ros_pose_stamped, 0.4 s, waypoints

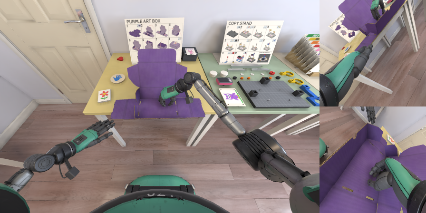R 534 -42 779, 11 -2 -99, 3 100 -1, 14, tips 15 32 124, 21 61 125, 4 61 126, -12 62 122, -27 64 110. L 323 283 745, 20 -12 -97, -86 46 -23, 30, tips 55 -104 74, 27 -144 97, 5 -154 102, -18 -145 98, -40 -123 85. Base. Head 0 45. Camera 135 -1 1279, 61 0 -79, 0 -100 0
right_pose: {position: {x: 0.5343, y: -0.0419, z: 0.7785}, orientation: {x: 0.016, y: 0.998, z: -0.008, w: 0.053}}
right_gripper: {position: 0.0141}
right_thumb: {thumb_x: 0.0146, thumb_y: 0.0321, thumb_z: 0.1243}
right_index: {index_x: 0.0210, index_y: 0.0613, index_z: 0.1252}
right_middle: {middle_x: 0.0039, middle_y: 0.0611, middle_z: 0.1257}
right_ring: {ring_x: -0.0124, ring_y: 0.0618, ring_z: 0.1220}
right_little: {little_x: -0.0273, little_y: 0.0638, little_z: 0.1096}
left_pose: {position: {x: 0.3232, y: 0.2835, z: 0.7450}, orientation: {x: -0.509, y: 0.853, z: -0.102, w: 0.057}}
left_gripper: {position: 0.0297}
left_thumb: {thumb_x: 0.0553, thumb_y: -0.1040, thumb_z: 0.0741}
left_index: {index_x: 0.0271, index_y: -0.1437, index_z: 0.0967}
left_middle: {middle_x: 0.0047, middle_y: -0.1535, middle_z: 0.1023}
left_ring: {ring_x: -0.0178, ring_y: -0.1450, ring_z: 0.0976}
left_little: {little_x: -0.0401, little_y: -0.1231, little_z: 0.0853}
base: {forward: 0.0000, left: 0.0000, turn_left: 0.000}
head: {pan: 0.001, tilt: 0.785}

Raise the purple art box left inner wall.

right_pose: {position: {x: 0.5342, y: -0.0416, z: 0.7652}, orientation: {x: 0.016, y: 0.998, z: -0.015, w: 0.051}}
right_gripper: {position: 0.0251}
right_thumb: {thumb_x: 0.0154, thumb_y: 0.0321, thumb_z: 0.1243}
right_index: {index_x: 0.0219, index_y: 0.0832, index_z: 0.1282}
right_middle: {middle_x: 0.0039, middle_y: 0.0616, middle_z: 0.1249}
right_ring: {ring_x: -0.0124, ring_y: 0.0621, ring_z: 0.1220}
left_pose: {position: {x: 0.3532, y: 0.2835, z: 0.7000}, orientation: {x: -0.509, y: 0.853, z: -0.102, w: 0.055}}
left_gripper: {position: 0.0298}
left_thumb: {thumb_x: 0.0551, thumb_y: -0.1037, thumb_z: 0.0744}
left_index: {index_x: 0.0272, index_y: -0.1437, index_z: 0.0963}
left_middle: {middle_x: 0.0047, middle_y: -0.1535, middle_z: 0.1013}
left_ring: {ring_x: -0.0180, ring_y: -0.1453, ring_z: 0.0973}
left_little: {little_x: -0.0402, little_y: -0.1230, little_z: 0.0854}
base: {forward: 0.0008, left: 0.0000, turn_left: 0.000}
head: {pan: 0.008, tilt: 0.783}
